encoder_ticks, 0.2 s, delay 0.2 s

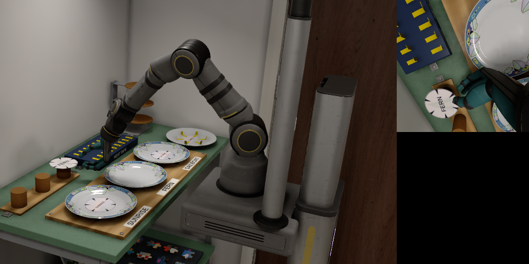R joints -19 35 -25 107 61 26 109, 578 7 62, 85 29 -43, -41 -14 -90, 16, tips 12 25 105, 18 54 105, 3 53 105. Torso joints 539. Base. Camera -238 1326 731, 30 -89 -34, -94 -34 8
1837,2447,1759,3263,2740,2341,3290,16,12,25,105,18,54,105,3,53,105,539,0,0,2048

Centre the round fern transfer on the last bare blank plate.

1845,2520,1775,3184,2754,2342,3307,16,12,25,105,18,54,105,3,53,105,539,0,0,2048
